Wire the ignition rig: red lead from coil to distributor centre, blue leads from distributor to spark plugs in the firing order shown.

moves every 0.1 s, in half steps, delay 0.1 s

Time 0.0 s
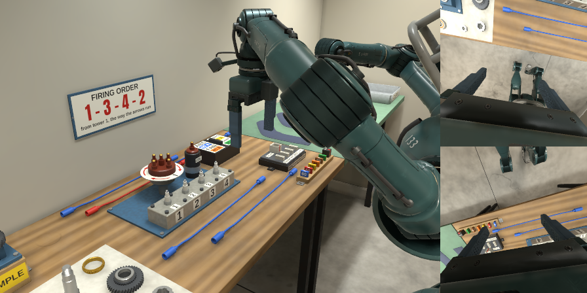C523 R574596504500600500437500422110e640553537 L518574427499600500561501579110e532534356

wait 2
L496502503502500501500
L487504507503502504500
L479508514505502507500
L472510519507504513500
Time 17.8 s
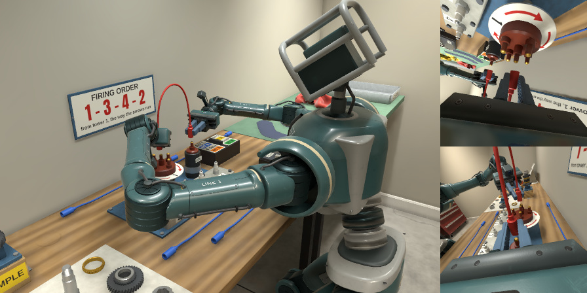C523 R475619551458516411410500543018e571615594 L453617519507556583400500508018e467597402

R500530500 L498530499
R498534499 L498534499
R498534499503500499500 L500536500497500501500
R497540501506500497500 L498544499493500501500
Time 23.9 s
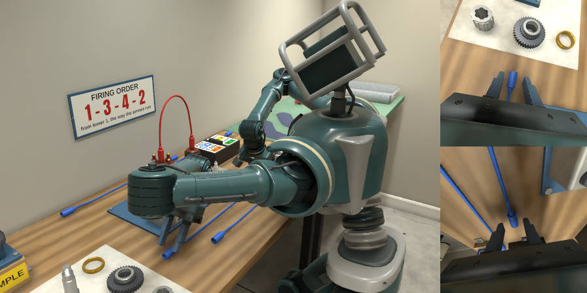C523 R537657541522592531418500557040e560579585 L467655440467582453417500556040e470587397

R500516500497500501460 L500514500500500500460
R500504500 L500506500
R500502500500500500500
hold
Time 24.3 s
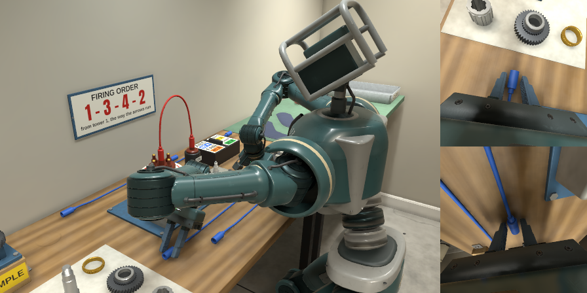C523 R537660541522593530418500557024e559582586 L467659440467582452417500556025e469589398

hold
hold
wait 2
R497484501495504509500 L497482501511498497500
R496464500490508519500 L495462502520494493500
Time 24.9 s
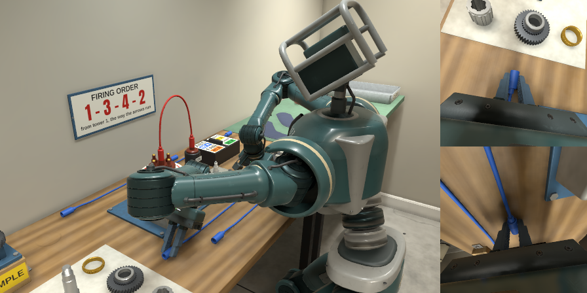C523 R537660541522593531418500557018e559582586 L467659440467582452417500556018e469589398

R491452500486512526500 L492454502527492492500
R484454500485514528500 L487456507528492490500
R476458498483514527500e554482522 L484460509531492489500
R472460496483514527500 L483464511532492488500
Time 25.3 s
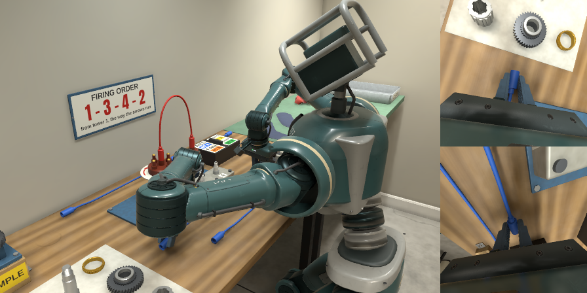C523 R535651541507598520424492564018e570578591 L466650441475591467415495552018e477590385

R471464495485514528500 L484468512531492489500
R466466495484514530500 L483470514529492488500
R462468495484514530500 L489474512531492489500
R456470497482514529500 L495476509531492489500
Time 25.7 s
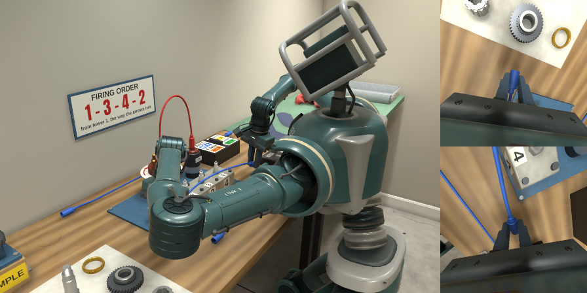C523 R528643540487599508433486573018e579577595 L462643444484598488411491545018e483593377

R447470496482514529500 L501478507531492489500
R442470498484514530500 L505480507532492488500
R437470498484514530500 L510482507531492489500
R433468498484514530500 L516484509531492489500
